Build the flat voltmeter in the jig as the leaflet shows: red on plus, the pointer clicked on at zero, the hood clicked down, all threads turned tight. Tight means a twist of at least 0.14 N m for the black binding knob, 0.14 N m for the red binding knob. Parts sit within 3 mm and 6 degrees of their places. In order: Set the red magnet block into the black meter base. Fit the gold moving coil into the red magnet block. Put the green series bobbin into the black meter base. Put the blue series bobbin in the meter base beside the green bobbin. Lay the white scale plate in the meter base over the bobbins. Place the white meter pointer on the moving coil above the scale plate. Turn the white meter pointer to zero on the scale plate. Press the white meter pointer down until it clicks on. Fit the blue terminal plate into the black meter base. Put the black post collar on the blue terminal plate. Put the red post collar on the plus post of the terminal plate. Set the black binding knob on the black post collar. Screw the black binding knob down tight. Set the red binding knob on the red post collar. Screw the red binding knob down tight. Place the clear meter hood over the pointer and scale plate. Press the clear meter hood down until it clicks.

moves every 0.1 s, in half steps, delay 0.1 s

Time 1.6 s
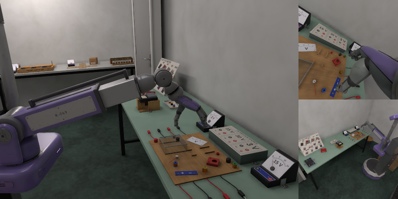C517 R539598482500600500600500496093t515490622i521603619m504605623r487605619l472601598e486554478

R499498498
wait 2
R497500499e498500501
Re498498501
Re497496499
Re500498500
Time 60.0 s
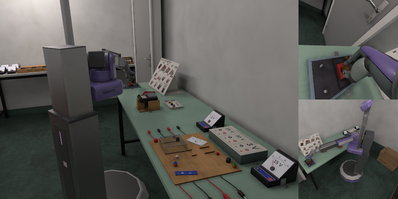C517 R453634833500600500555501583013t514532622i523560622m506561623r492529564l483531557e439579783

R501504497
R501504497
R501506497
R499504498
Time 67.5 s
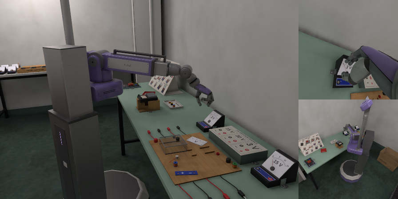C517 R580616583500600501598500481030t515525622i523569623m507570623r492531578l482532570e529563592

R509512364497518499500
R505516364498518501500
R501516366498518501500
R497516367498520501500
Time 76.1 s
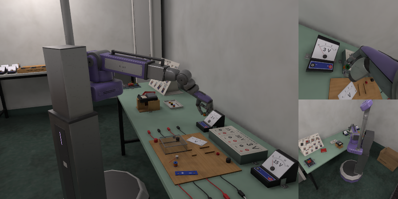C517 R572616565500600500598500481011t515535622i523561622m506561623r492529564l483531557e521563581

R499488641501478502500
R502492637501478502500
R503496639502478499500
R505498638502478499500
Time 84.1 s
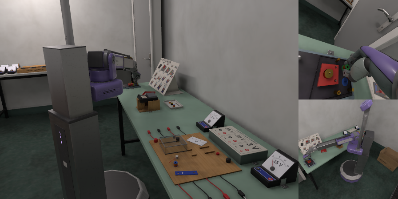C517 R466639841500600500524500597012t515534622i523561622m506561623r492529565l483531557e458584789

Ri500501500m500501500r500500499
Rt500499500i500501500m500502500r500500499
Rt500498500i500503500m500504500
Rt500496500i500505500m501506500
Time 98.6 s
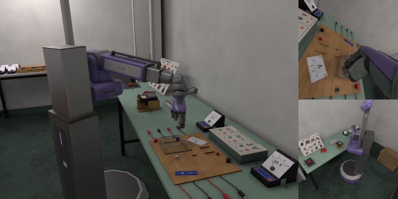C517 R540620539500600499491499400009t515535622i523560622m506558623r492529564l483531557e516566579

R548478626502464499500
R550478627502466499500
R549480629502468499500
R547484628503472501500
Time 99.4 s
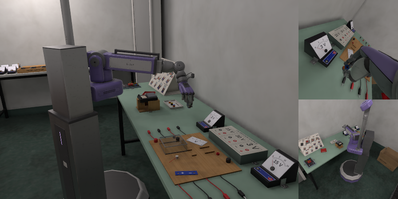C517 R557613591500600499533499405009t515535622i523560622m506558623r492529564l483531557e520561619

R524500636502476499500
R518502637502478499500
R510500636504478500500
R504500636503478501500t500511496m499491496
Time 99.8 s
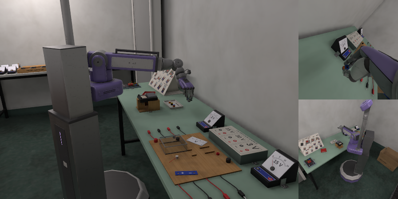C517 R561614619500600499548499412009t515535622i523560622m506558623r492529564l483531557e519561640

R496500638503478501500
R490500638502478499500
R483500637502478499500
R475500634503478501500
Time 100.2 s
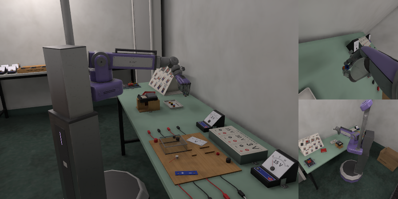C517 R559614648500600499561499421009t515535622i523560622m506558623r492529564l483531557e515561660

R468500633503478501500
R462498631503476501500
R457500629503476501500
R451500625503474501500
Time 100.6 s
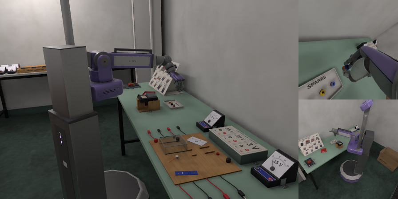C517 R551614675500600499573500432009t515535622i523560622m506558623r492529564l483531557e507561678

R445500626502472499500
R439500624502472499500
R437500618503470501500
R434500617501468502500
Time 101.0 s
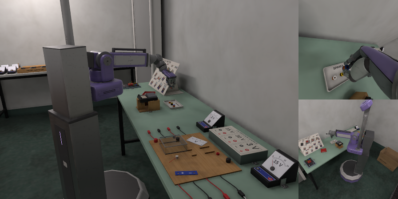C517 R538614700501600500585499448009t515535622i523560622m506558623r492529564l483531557e494561694

R432498616501468502500
R428500618501466502500
R429500615503466501500
R430500617503464501500
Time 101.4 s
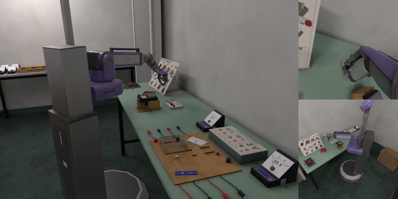C517 R524614724501600499595499470009t515535622i523560622m506558623r492529564l483531557e481561709

R431498619503464501500
R432498618501462502500
R432498618501460502500
R433500620503460501500
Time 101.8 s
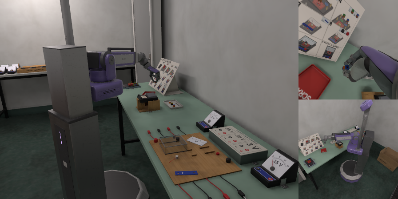C517 R509614748501600499600499496009t515535622i523560622m506558623r492529564l483531557e470561723

R435500619503458503500
R436498621502456504500
R439496622501454502500
R441498623503454501500
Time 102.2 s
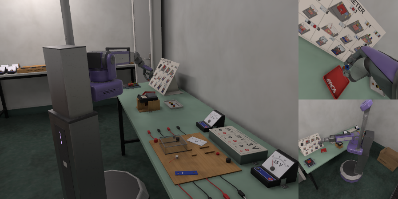C517 R495614773500600499596500527009t515535622i523560622m506558623r492529564l483531557e462561739

R441500623503452501500
R442508620503450501500
R443516622503448501500
R447528620503448501500
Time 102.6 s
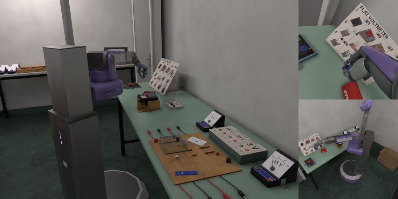C517 R483615798500600499581500558009t515535622i523560622m506558623r492529564l483531557e456562755

R450540619503448501500
R453550611501448502500
R457556605501452502500
R467554587503460501500
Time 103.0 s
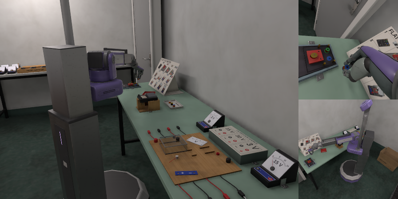C517 R473625821500600498556501583009t515535622i523560622m506558623r492529564l483531557e455571772

R476548568503470501500
R485536544503480501500
R491524528503486501500
R495510513
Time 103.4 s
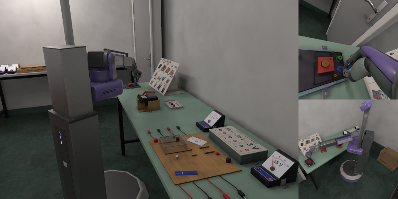C517 R469633832500600499541500591009t515535622i523560622m506558623r492529564l483531557e456578781

R499504503t499507498i500499500m500493497
hold
R501498497
hold
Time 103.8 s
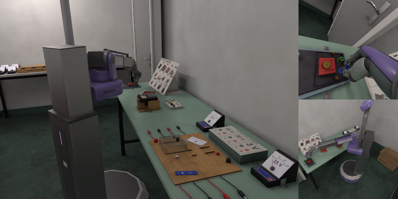C517 R468634832500600500540500592010t514534622i524560622m506558623r492529564l483531557e456579781

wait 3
R499496494
R501496493
hold
hold
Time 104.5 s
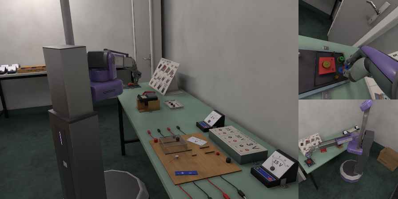C517 R469634832500600500540500592010t514534622i524560622m506558623r492529564l483531557e456579780

hold
R499498498
R497502499
R497504499
R500506500
R500506500
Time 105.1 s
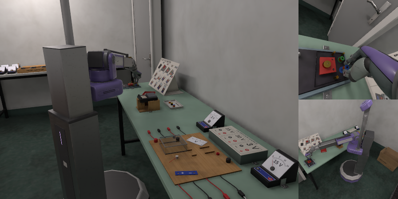C517 R468635832500600500540500592010t514534622i524560622m506558623r492529564l483531557e455580781

R499506498
R498504496
R501506497
R501506497
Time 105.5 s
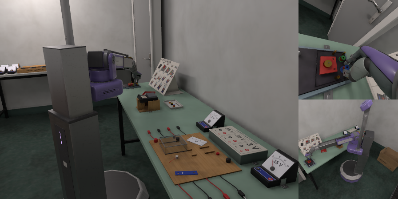C517 R468637832500600500540500592010t514534622i524560622m506558623r492529564l483531557e455581781

R501508497
R499506498
R499504498
R499502498
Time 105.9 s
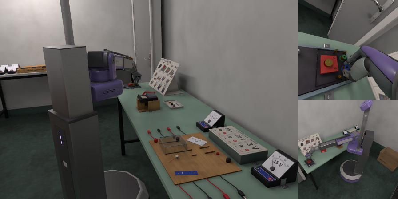C517 R468639832500600500540500592010t514534622i524560622m506558623r492529564l483531557e455583781

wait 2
Rt500507498i499499500m500494498r500501499l500500501
Rt500503499i500499500m500498499r500500499
Rt500499500i500501500m500501500r500499500l501500500
Rr500499500l501500500
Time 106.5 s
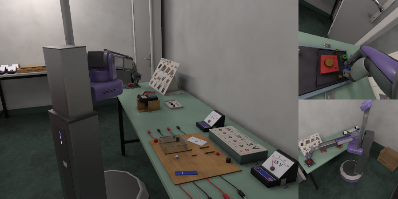C517 R468639832500600500540500592012t514533622i524561622m506559623r493528565l483531557e455583781

Rt500499500i500501500m500501500
Rt500499500i500502500m500501500
Rt500498500i500503501m500503500r500501500
Rt500495500i500506501m500508500r500501502l500500502
Ri500505500m500508499r499501505l499501508
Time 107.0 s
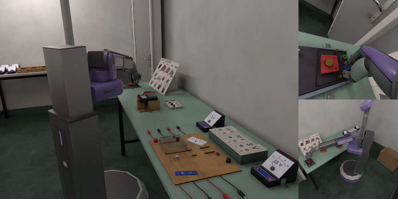C517 R468639832500600500540500592018t514530622i524564623m506563623r493529565l483531557e455583781

Rl499500506
Rm500502500r499500506l500500506
Rt501500500r499502507l500501507
hold
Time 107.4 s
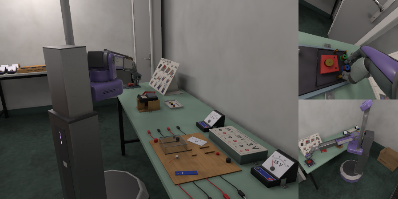C517 R468639832500600500540500592025t514527622i524567623m506568623r492529573l482531565e455583781

R501496497r500502504l500502505
R501492497
R501484497r500500501
R499474498
